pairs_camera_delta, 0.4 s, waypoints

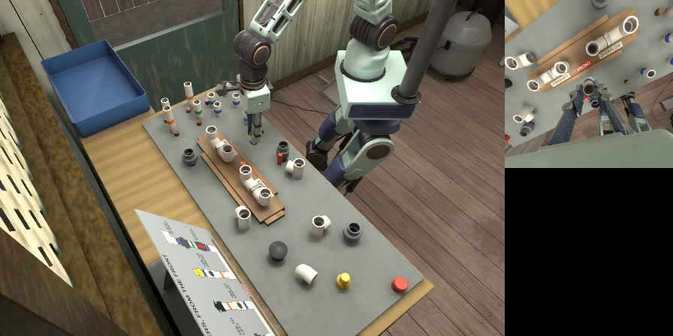R 4 -103 1039, 2 61 79, -33 -74 58, 25. Base. Camera 926, -1 -61 -79

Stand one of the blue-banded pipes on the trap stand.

position x=-24 y=+51 z=-51 rotation rx=-0.3 ry=-0.2 rz=+0.1 grip=-25 | base forward=+0 left=+0 turn_left=+0.0
